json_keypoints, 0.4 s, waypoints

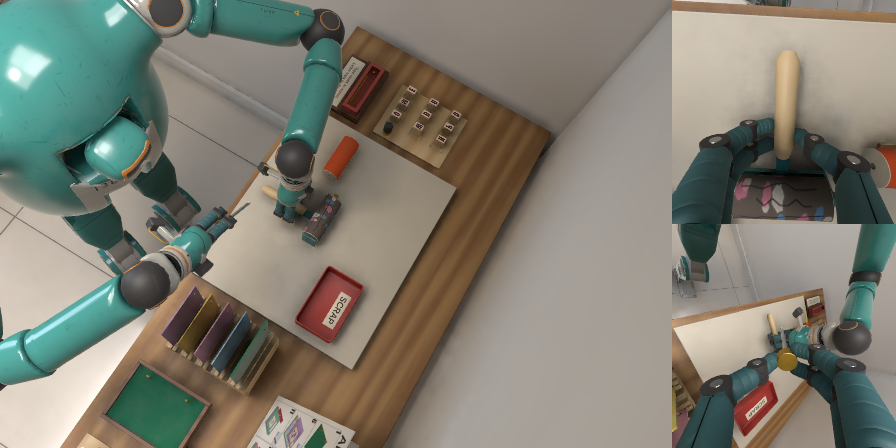R 384 39 260, -16 71 -68, 3 69 72, 10, tips 0 -13 144, 12 15 146, -12 13 146. L 393 225 40, 2 0 -100, -22 97 -1, 18, tips 0 18 146, 12 -17 146, -12 -17 146. Base. Camera 740 -150 1412, -17 28 -94, 72 69 7
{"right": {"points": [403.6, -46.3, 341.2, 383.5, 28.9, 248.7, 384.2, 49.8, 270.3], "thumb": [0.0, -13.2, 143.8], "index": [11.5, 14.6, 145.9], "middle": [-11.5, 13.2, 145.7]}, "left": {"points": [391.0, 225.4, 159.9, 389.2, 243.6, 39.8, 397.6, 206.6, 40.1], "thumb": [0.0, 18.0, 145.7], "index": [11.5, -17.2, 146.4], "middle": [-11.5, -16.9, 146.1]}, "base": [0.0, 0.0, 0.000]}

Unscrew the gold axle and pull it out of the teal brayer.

{"right": {"points": [402.6, -47.2, 341.5, 382.3, 31.4, 252.5, 383.0, 45.3, 266.9], "thumb": [0.0, 11.9, 129.3], "index": [11.5, -8.4, 135.0], "middle": [-11.5, -5.6, 137.5]}, "left": {"points": [390.5, 225.7, 159.3, 386.9, 250.2, 39.1, 398.4, 200.1, 39.5], "thumb": [0.0, 26.3, 145.7], "index": [11.5, -25.8, 146.5], "middle": [-11.5, -24.9, 146.7]}, "base": [-0.3, 0.0, 0.000]}
